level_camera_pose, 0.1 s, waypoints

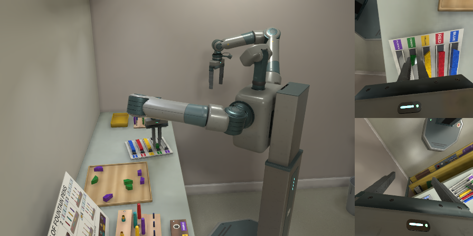R 259 583 2022, 0 100 0, -56 0 -83, 128. L -118 846 1665, 0 100 0, -95 1 -31, 19. Base. Camera 886, 0 38 93, 100 0 0
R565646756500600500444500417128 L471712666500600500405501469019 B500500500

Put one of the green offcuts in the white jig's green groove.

L471713666500600500405500469000
